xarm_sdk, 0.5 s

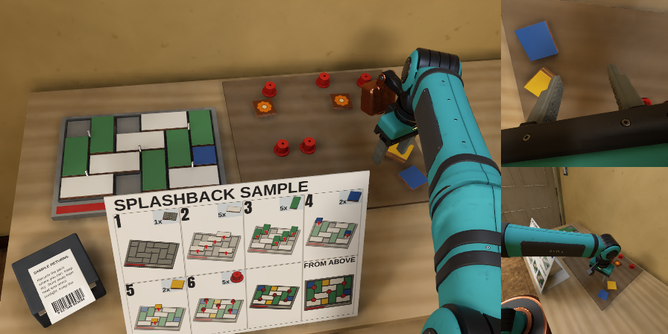R 595 -300 96, 0 2 -100, -18 98 2, 57. Base. Camera 111 231 884, 54 -24 -81, -32 -95 6
arm.set_servo_cartesian([595.2, -300.0, 95.8, 178.7, 0.3, -169.8])
arm.set_gripper_position(441)
base.move(0.0, 0.0, 0.0)

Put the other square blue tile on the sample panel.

arm.set_servo_cartesian([565.6, -372.0, 65.9, 179.9, 0.2, -165.9])
base.move(0.0, -0.1, 0.0)
